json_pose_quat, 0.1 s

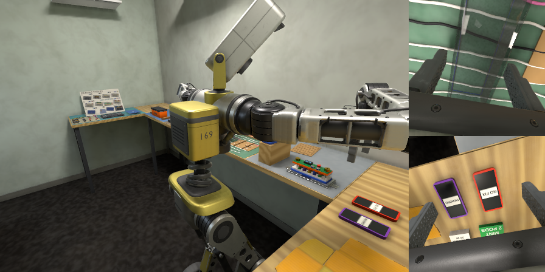R 409 -312 190, 0 0 -100, 100 7 0, 110. L 413 483 45, 0 0 -100, 9 -100 0, 74. Base. Camera -366 -588 498, 47 82 -33, 86 -51 -4
{"right": {"position": [0.409, -0.312, 0.190], "rotation": [0.002, -0.682, -0.732, 0.002], "gripper": 0.110}, "left": {"position": [0.413, 0.483, 0.045], "rotation": [0.000, -0.999, -0.046, 0.002], "gripper": 0.074}, "base": [0.000, 0.000, 0.000]}

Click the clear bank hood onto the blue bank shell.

{"left": {"position": [0.413, 0.483, 0.042]}}
